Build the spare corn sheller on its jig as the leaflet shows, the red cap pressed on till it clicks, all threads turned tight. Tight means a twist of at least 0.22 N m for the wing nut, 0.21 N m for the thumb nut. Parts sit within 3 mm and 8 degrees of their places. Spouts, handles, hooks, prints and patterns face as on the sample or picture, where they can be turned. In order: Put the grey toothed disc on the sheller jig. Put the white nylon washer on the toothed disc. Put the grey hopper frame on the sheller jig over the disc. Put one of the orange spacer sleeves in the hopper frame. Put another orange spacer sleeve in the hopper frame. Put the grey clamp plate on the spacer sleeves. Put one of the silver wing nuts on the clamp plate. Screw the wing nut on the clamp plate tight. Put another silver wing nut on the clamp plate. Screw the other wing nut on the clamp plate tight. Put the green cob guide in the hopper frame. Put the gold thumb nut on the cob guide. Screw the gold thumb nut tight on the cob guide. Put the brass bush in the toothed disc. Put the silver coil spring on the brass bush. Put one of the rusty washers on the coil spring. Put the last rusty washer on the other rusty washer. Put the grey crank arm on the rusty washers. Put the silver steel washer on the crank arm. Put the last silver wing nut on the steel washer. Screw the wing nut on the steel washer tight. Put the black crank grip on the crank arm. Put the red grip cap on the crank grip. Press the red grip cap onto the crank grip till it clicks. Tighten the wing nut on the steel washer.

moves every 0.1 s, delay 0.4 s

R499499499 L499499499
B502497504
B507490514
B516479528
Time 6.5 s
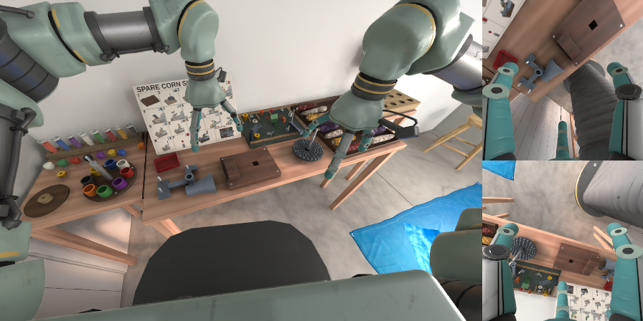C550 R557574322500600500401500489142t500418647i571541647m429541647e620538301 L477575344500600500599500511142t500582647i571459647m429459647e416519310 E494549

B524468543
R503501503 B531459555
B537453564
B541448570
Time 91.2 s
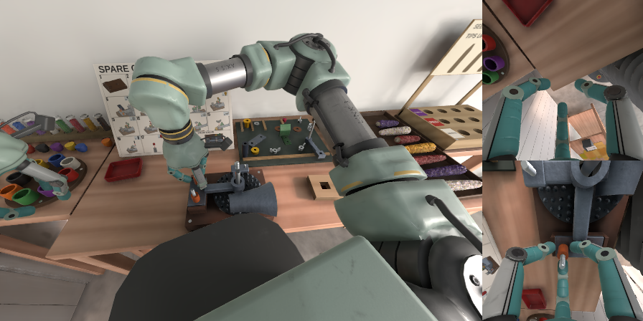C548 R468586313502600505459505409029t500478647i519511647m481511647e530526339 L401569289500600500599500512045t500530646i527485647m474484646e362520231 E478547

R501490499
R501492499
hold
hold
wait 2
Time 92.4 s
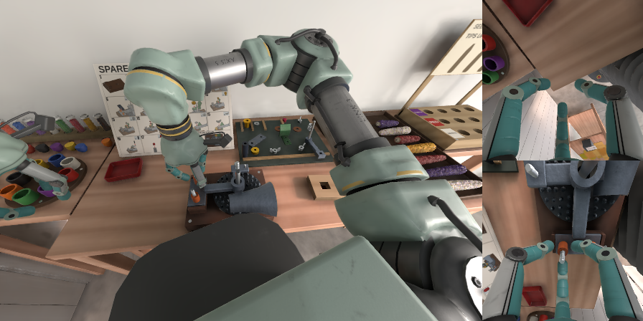C548 R468583313502600505459505409039t500472649i523514649m477514648e531524339 L401569289500600500599500512045t500530646i527485647m474484646e362520231 E478547

Rt500492498
Rt500497499m498501499
hold
R501497500t500505500i497498500m503498500
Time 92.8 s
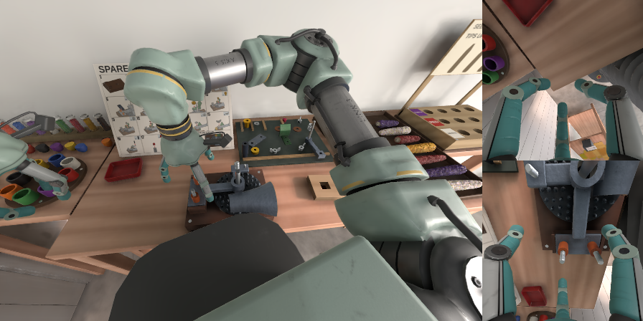C548 R468583313502600505459505409140t500422648i568539648m432539648e530524339 L401569289500600500599500512045t500530646i527485647m474484646e362520231 E478547

R501490500t500513500i490494500m510494500
R502482501
R505473504500499500500t500509499i492495499m509495499
R509470508t500506499i492495499m509495499
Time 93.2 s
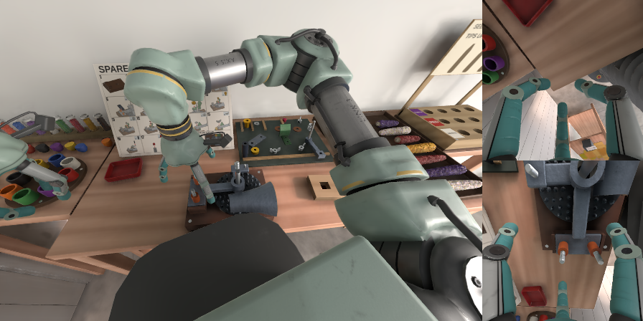C548 R468583313502600505459505409142t500418647i571541647m429541647e530524339 L401569289500600500599500512045t500530646i527485647m474484646e362520231 E478547

R515474518500498500500t500505500i491495500m509495500
R522482528499498500500t500505500i490495500m510494500
R529492539499497500500t500507500i490495500m511494500
R534499545499496501500t500508500i490495500m510494500
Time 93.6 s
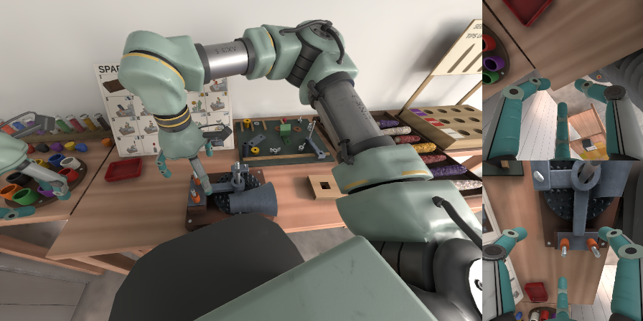C548 R468578314502600505459505409120t500432647i559534647m442534647e531521338 L401569289500600500599500512045t500530646i527485647m474484646e362520231 E478547

R536504547499496501500t500508500i490494500m510494499
R537505548499496501500t500508500i490494496m510494495
R537505548499496500500t500508500i490494492m511494491
R537505548499496500500t500508500i494497494m506497494
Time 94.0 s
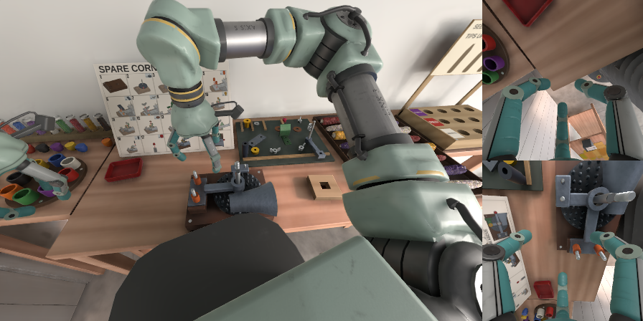C548 R474572321502600504462504408099t500439646i548528647m452527647e540517337 L401569289500600500599500512045t500530646i527485647m474484646e362520231 E478547

R536505548500496500500t500512495i496498494m503498495
R536505548500496500500t500512491i498499496
R536505548500496500500t500507496i496497497m504498497
R536505548499496500500t500507501i489493495m510494495
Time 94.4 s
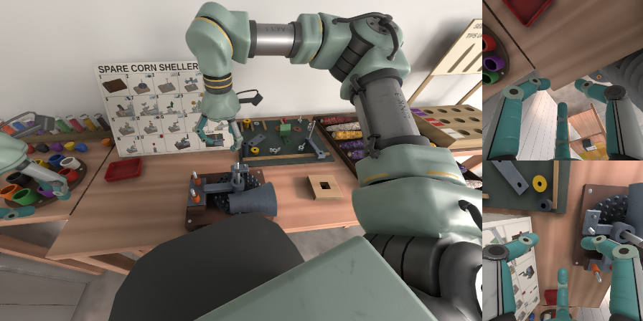C548 R485574338501600502466502406072t500449647i535520643m466520642e555519338 L401569289500600500599500512045t500530646i527485647m474484646e362520231 E478547

R535508545499497500500t500501499i501500500m499500500
R532513541500497500500t500503497i499499499m501500500
R526521534500497500500t500499496i505503502m495503502
R520528527i503502501
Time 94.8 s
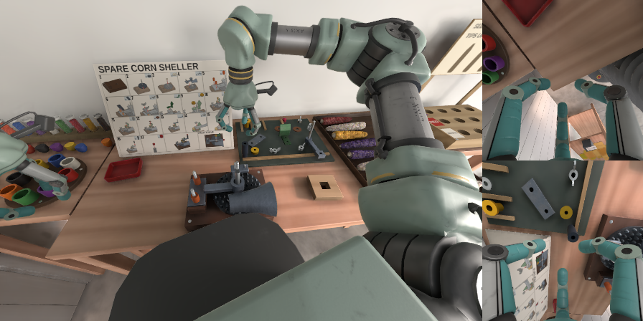C548 R498576356500600501471501404054t500463640i529517636m471517636e565521337 L401569289500600500599500512045t500530646i527485647m474484646e362520231 E478547

R513533517
R508535509
R504531503
R502525501
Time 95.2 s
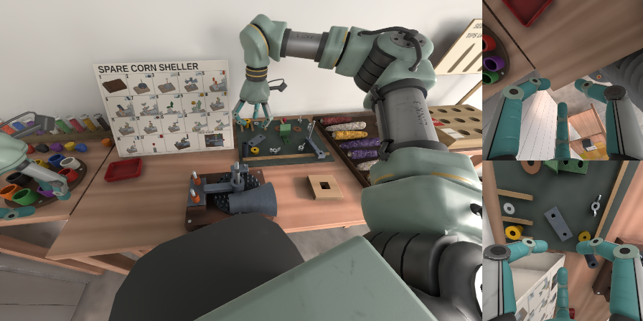C548 R508580369500600500474500403050t500466638i528516636m472516636e571524336 L401569289500600500599500512045t500530646i527485647m474484646e362520231 E478547

R501515499
hold
hold
hold
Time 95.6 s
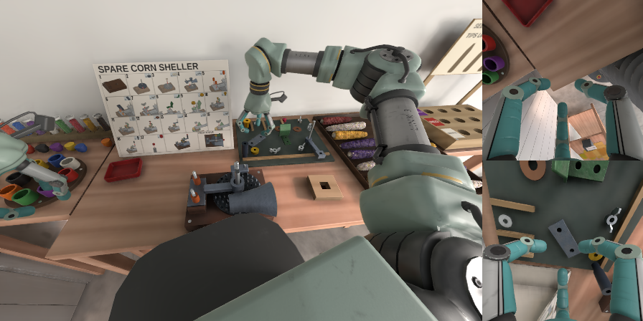C548 R511593373500600500475500403055t500464637i530517636m470517636e572531338 L401569289500600500599500512045t500530646i527485647m474484646e362520231 E478547

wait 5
R499498499
hold
hold
hold
hold
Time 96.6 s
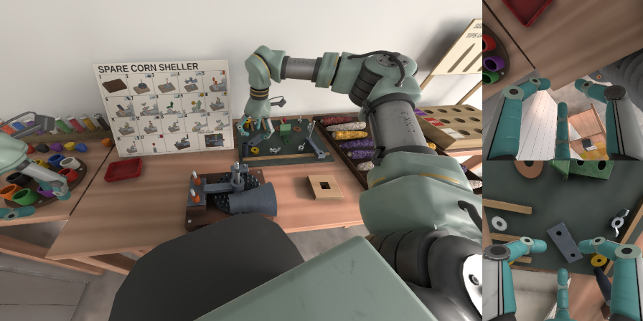C548 R511596373500600500475500403055t500464637i530517636m470517636e573534338 L401569289500600500599500512045t500530646i527485647m474484646e362520231 E478547

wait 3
R501507499
R501516499
R501522498
R500521499
R500513499500499500500
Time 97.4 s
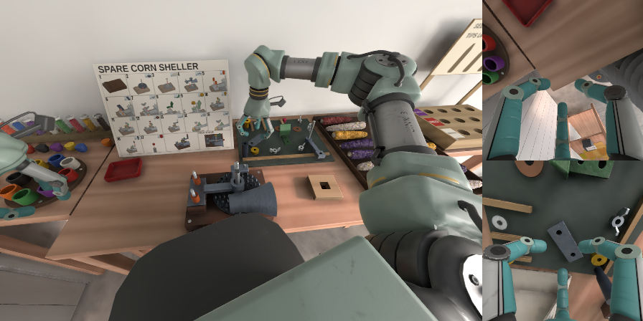C548 R511596373500600500475500403055t500464637i530517636m470517636e572533338 L401569289500600500599500512045t500530646i527485647m474484646e362520231 E478547

R500506499
Rt500500499
hold
hold
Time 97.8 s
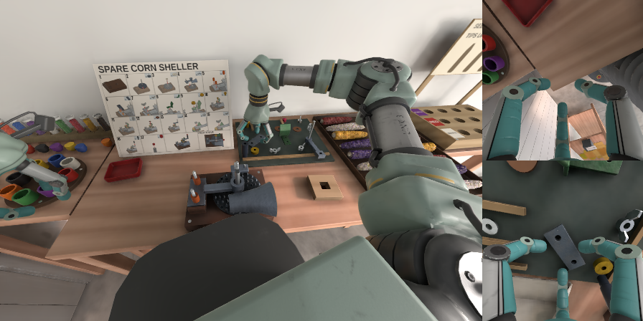C548 R511601373500600500475500403055t500464637i530517636m470517636e573537339 L401569289500600500599500512045t500530646i527485647m474484646e362520231 E478547

Rt500509496i493496496m507496496
R501502499t500504500i498500500m501500500
Rt500502500i496498499m503498499
R501501499t500501499i495497498m505498498
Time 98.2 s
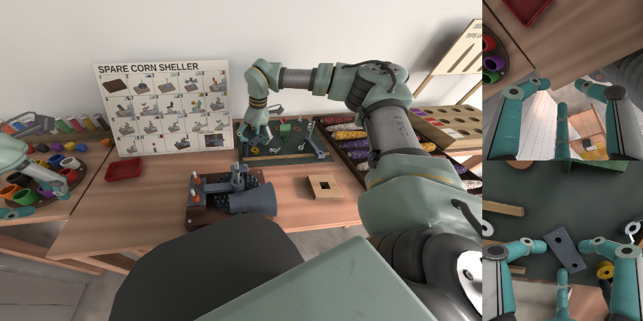C548 R511603373500600500476500403054t500465636i530517636m470517636e572538339 L401569289500600500599500512045t500530646i527485647m474484646e362520231 E478547

Rt500502498i494497497m506497497
Rt500503498i492496495m508496495
R500501499t500506497
Rt500508497i490494496m508497497
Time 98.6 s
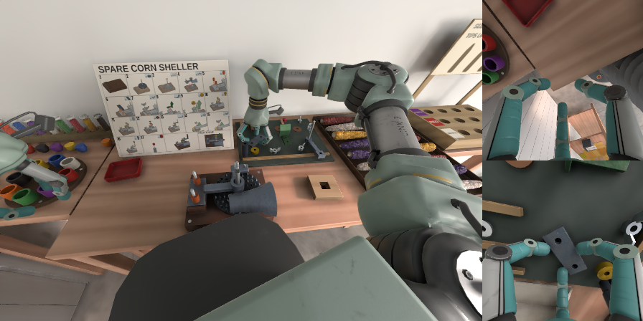C548 R511604373500600500476500403045t500470634i526515634m473515634e572538339 L401569289500600500599500512045t500530646i527485647m474484646e362520231 E478547

R500500499m507499498
Ri491494496
Rm507501498
hold
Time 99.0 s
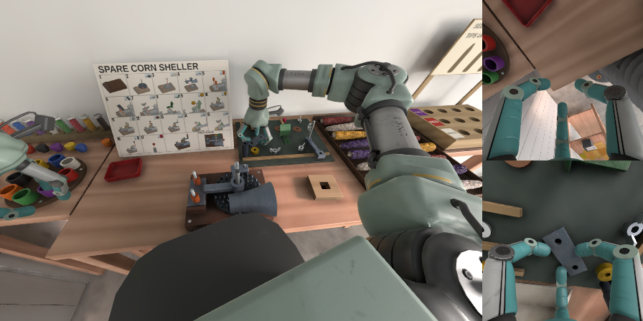C548 R511604373500600500476500403039t500472632i525515632m477511631e572538339 L401569289500600500599500512045t500530646i527485647m474484646e362520231 E478547

R501495499
R501485499
R500473498i491493496m507502498
R498461495500499501500
R494458490500497500500
R490458485500495500500i489494494m504499497
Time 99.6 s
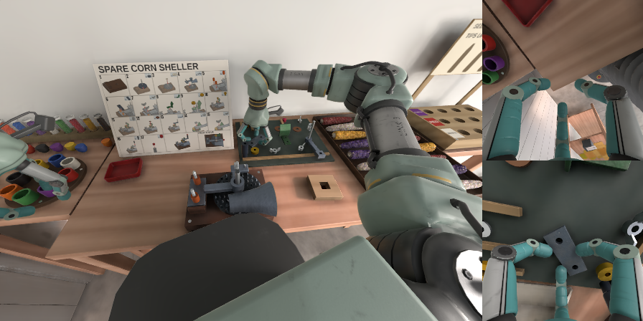C548 R511604373500600500476500403037t500474632i525515633m478510631e572538339 L401569289500600500599500512045t500530646i527485647m474484646e362520231 E478547

R486465479500493500500
R482471473500491500500
R478478466500489500500
R474484460500486500500
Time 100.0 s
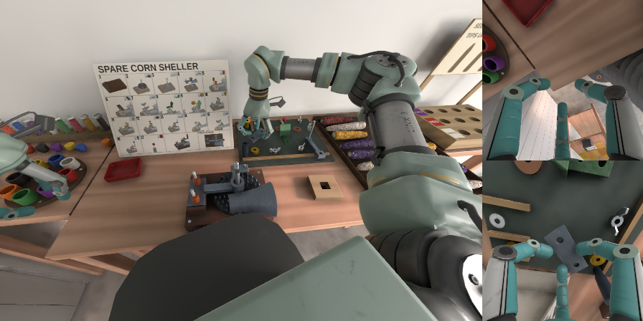C548 R511596373500600500476500403036t500475632i527515634m480511631e572533338 L401569289500600500599500512045t500530646i527485647m474484646e362520231 E478547

R471488457500485500500
R470490455499484500500
R469491455499484500500m503501500
R470491454499484500500
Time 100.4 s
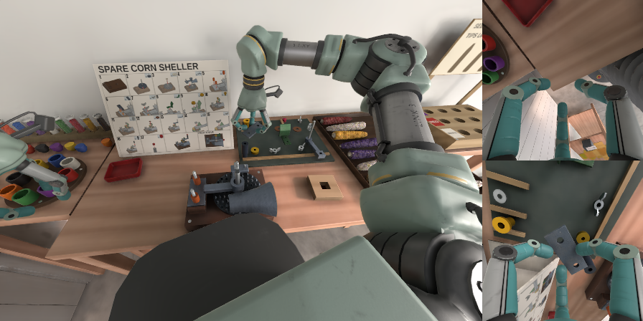C548 R505584364500600500486500401035t500476631i526515634m480509630e570526337 L401569289500600500599500512045t500530646i527485647m474484646e362520231 E478547

R470491454500484500500
R470491454500484500500
R470491454500485501500
R469491454500484501500
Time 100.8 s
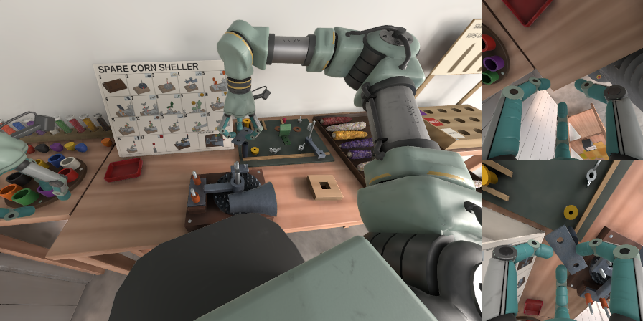C548 R495580350500600500504500400035t500476631i526515634m481509630e564523338 L401569289500600500599500512045t500530646i527485647m474484646e362520231 E478547

R470492455500484501500
R470492455500484500500i490492494m504501499
R470491455499484500500
R470491454499484500500
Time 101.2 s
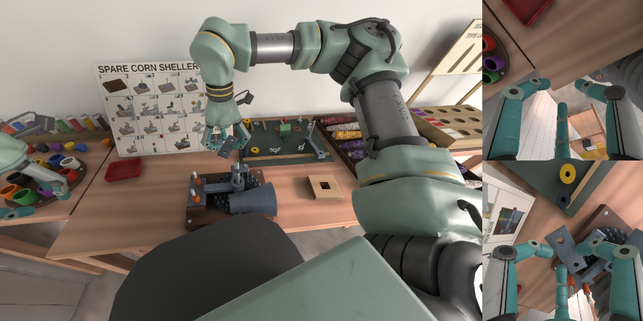C548 R484578335500600500523500403035t500476631i526516634m480509630e555521338 L401569289500600500599500512045t500530646i527485647m474484646e362520231 E478547

R470491455499485500500
R472492456500485500500
R477496464500488501500
R485504475500491501500
